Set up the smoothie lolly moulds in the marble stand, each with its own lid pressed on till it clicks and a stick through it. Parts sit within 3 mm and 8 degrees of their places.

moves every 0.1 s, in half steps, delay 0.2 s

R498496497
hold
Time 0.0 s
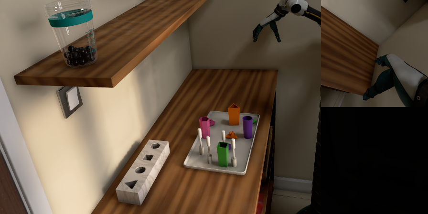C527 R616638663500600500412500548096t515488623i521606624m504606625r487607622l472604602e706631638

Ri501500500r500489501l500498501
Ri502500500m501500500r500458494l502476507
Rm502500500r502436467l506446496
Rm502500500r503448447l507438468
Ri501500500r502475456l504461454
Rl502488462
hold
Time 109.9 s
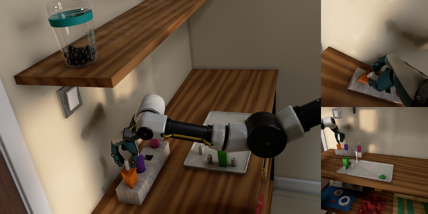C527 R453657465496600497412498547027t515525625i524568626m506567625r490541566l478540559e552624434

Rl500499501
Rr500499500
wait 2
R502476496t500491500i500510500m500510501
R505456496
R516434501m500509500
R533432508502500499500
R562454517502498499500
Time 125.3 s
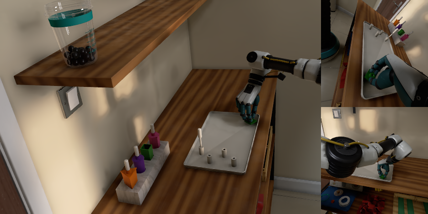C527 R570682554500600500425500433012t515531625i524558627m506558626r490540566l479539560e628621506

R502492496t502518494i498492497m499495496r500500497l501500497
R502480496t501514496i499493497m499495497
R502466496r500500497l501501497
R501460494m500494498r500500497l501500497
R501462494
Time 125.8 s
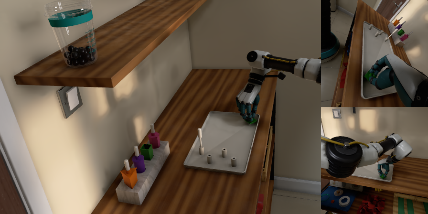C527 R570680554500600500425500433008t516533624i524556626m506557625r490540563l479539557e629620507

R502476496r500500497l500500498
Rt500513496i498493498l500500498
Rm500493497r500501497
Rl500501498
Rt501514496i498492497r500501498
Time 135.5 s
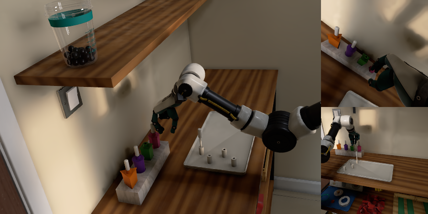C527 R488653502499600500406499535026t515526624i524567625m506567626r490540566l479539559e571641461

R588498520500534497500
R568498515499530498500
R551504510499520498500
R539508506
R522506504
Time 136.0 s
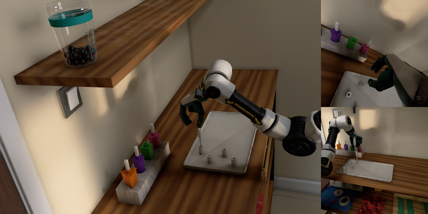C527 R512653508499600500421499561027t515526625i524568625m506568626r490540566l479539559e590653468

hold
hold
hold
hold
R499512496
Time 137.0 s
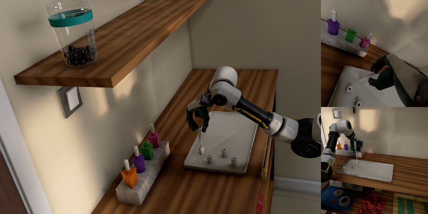C527 R514661509500600500421500562017t515531625i524564626m506562626r490540566l479539559e595656468

Rt500505500i500494500m500494500
R502498496t500505499i500493499m500494499
Rt500501499i500493499m500496499
R500494497t500503499i499498499m500499499
R500476497r500501499l500500499
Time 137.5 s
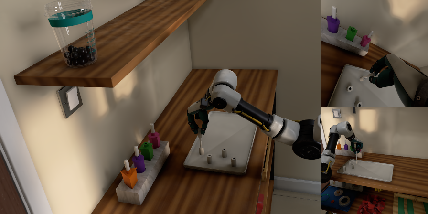C527 R514662509501600500421500562006t515535625i524556626m506555626r490540566l479539559e595656467

R500456497r500501498
R500444497
R502448499
R502466499
hold
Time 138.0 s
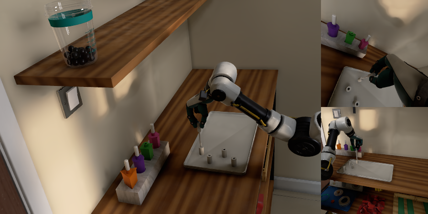C527 R514653509500600500421500562006t515535625i524557626m506556626r490541564l479539558e592653469

hold
R502496496
R499494496
R494484495
R483472493
R460464489500504500500
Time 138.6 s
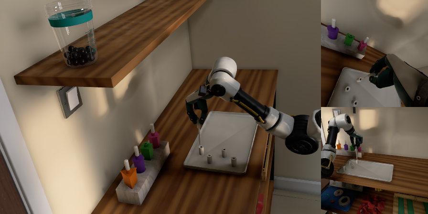C527 R514651509501600500421500562006t515535625i524557626m506556626r490541564l479539558e591652469

R438462483500508500500
R422462478500508500500
R414462473500508500500
R412462475500510500500
R414462476501510502500
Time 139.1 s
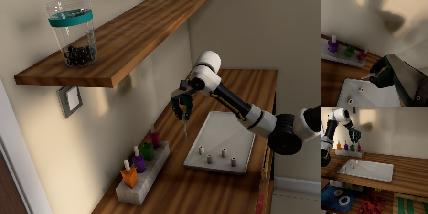C527 R499643505501600499424501565006t515535625i524557626m506556626r490541564l479539558e575645462

R411462476501510502500
R414464476501510502500
R416466477501510502500
R428472478501510502500
R445482483
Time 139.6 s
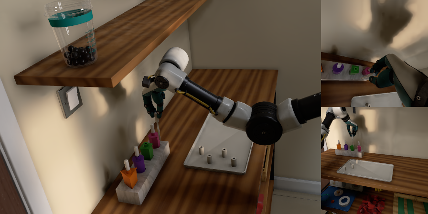C527 R474634499501600499431501572006t515535625i524557626m506556626r490541564l479539558e554623450

R466492490
R484496495
hold
hold
hold
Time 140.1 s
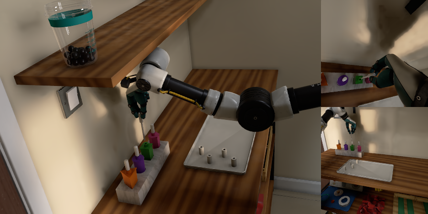C527 R465632496501600499433501574006t515535625i524557626m506556626r490541564l479539558e550613448

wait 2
R502506499499500498500
R500516500499500496500
R500518500
R500514497
R502514496500500500500
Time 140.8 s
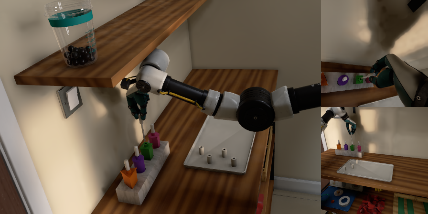C527 R465634497502600499433502574006t515535625i524557626m506556626r490541564l479539558e550612449

R503512498
R503506498
hold
hold
hold
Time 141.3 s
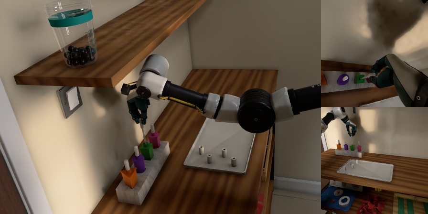C527 R465638497502600499433502574006t515535625i524557626m506556626r490541564l479539558e550614448

hold
hold
R502496496
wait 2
R502496496
hold
R502498496
R503510498
R503526498
R503544498
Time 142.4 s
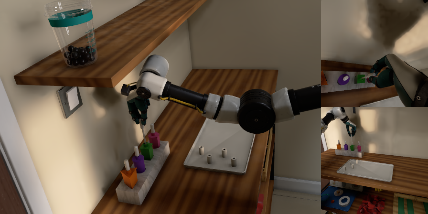C527 R465638496502600499433502574006t515535625i524557626m506556626r490541564l479539558e550614448

R500550497
R502550496
R502538496
R503528498
R502518499
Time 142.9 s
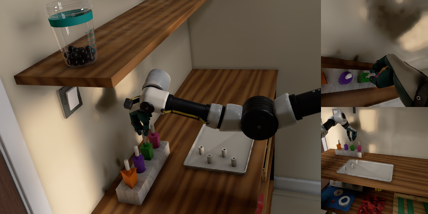C527 R465650496503600499433503574006t515535625i524557626m506556626r490541564l479539558e552620448

R502508499
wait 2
Rt500502500i500499500
Rt501500500i500501500m500500501
Rt500498500i500502500m500502500
Rt500496500i500504500m500505500
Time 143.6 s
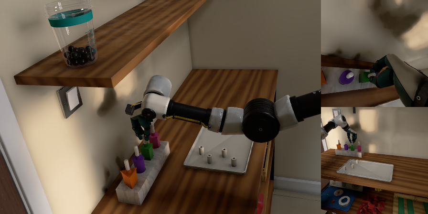C527 R465654497502600499433502574006t515535625i524557626m506555625r490541564l479539558e553621448

Rt500490499i500511499m500513499r500500501
Rt500492500i500509500m500511500l500500501
Rr500500502
Rm500502500
hold
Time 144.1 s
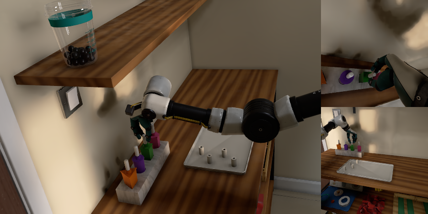C527 R465654497502600499433502574028t515525625i524568625m506568625r490541565l478539559e553622448

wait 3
R502480496
R505460496t500496500i500505500m500505500
R519440491t500486500i500515500m500515500
R537432486
R557434476
R570438471
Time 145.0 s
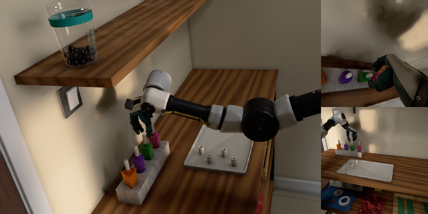C527 R468646496502600499433502574044t515518625i524577626m506577625r490541566l478539559e553623447

R579442470
R576448472
R560458477
R541468482
R522482489
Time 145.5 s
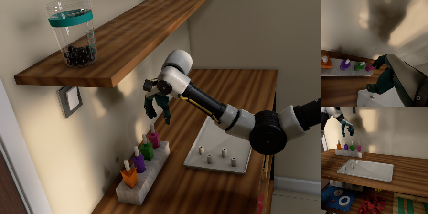C527 R485632490501600499433502574057t515511625i524583626m506583625r490541566l478539559e558632445

hold
hold
R503496498
hold
hold
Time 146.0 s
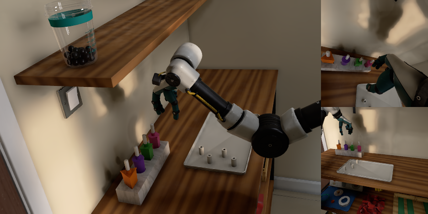C527 R489629488502600499433502574057t515511625i524583626m506583625r490541566l478539559e558632444

hold
hold
R500496497
hold
hold
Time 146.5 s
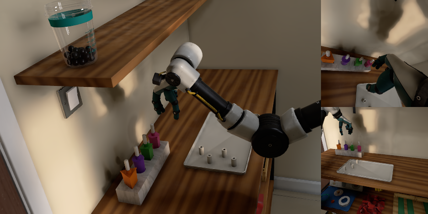C527 R489629488502600499433503574057t515511625i524583626m506583625r490541566l478539559e558632444

hold
hold
hold
hold
hold
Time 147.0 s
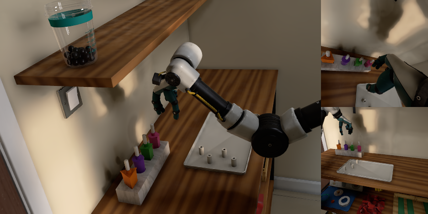C527 R489629488502600499433502574057t515511625i524583626m506583625r490541566l478539559e558632444

done
